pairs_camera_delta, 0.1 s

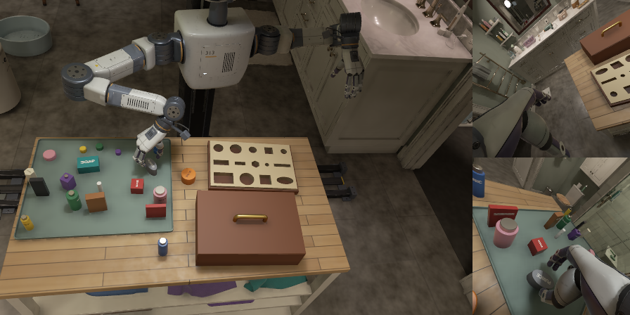R -311 7 1337, -15 61 77, -79 40 -47, 45, tips 15 17 124, 23 77 125, 6 76 125, -10 41 66, -21 39 59. L 397 -275 1399, -15 61 77, -33 -77 55, 96, tips 15 12 123, 21 -106 124, 4 -106 125, -13 -107 122, -28 -104 102. Base. Camera 1153, 15 -61 -77

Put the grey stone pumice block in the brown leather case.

R: position x=+0 y=+1 z=+2 grip=-1 thumb thumb_x=+0 thumb_y=+0 thumb_z=+0 index index_x=+0 index_y=+0 index_z=+0 middle middle_x=+0 middle_y=+0 middle_z=-1 ring ring_x=+0 ring_y=+0 ring_z=+0 little little_x=+0 little_y=+0 little_z=+0 | L: position x=+0 y=+0 z=+0 | base forward=+0 left=+0 turn_left=+0.0
